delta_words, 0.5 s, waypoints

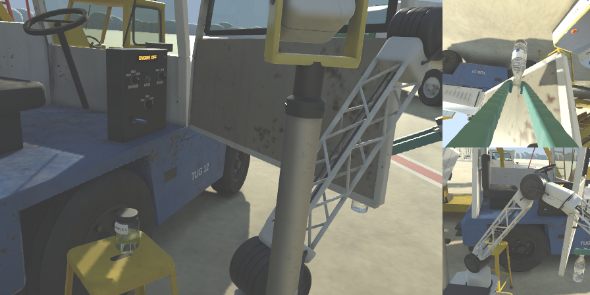R 571 404 1358, -79 50 35, -40 0 -92, 27. Camera 543, 2 28 96, 100 -6 0

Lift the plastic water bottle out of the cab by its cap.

R left 27 down 4 away 21 tipaway 0 close 27
